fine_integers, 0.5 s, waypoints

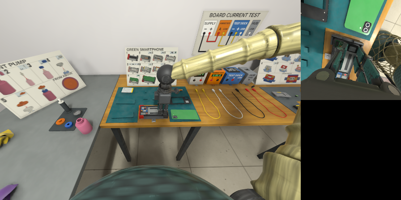R 522 -94 872, 0 0 -100, -100 4 0, 28. Head -3 43. Camera 133 -5 1320, 73 -4 -68, -5 -100 0
52248,-9448,87215,-21753,22635,56,2821,-518,7502

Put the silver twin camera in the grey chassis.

52263,-9482,87195,-21753,22633,56,4321,-515,7502
